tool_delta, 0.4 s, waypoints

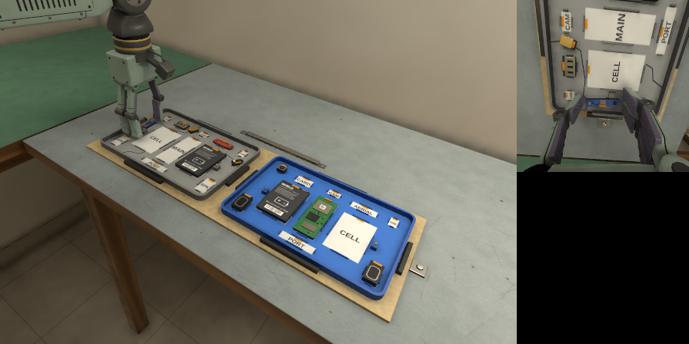R -212 359 605, 0 100 0, -49 0 -87, 63. Camera 381, 4 62 78, 100 -7 0

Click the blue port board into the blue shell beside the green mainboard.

R500500500500500500481
